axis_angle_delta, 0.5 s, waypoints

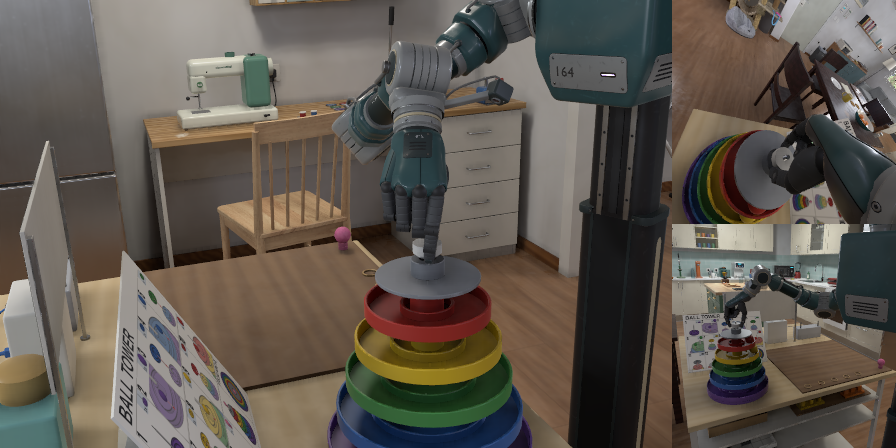R 562 84 298, -1 1 -100, 77 64 0, 19, tips 17 24 124, 15 70 125, 6 45 69, -10 42 62, -22 40 56. Base. Camera 1191 636 616, -62 -71 -33, -74 67 -5

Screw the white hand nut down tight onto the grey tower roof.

position: 0.0 -0.1 0.0; rotation: -0.57 0.05 -0.82 0.1; gripper: 1.3; thumb: -2.2 0.6 0.0; index: 2.0 -0.5 0.0; middle: 0.0 0.0 -0.1; ring: 0.0 0.0 0.0; little: 0.0 0.0 0.1
base: 0.0 0.0 0.0
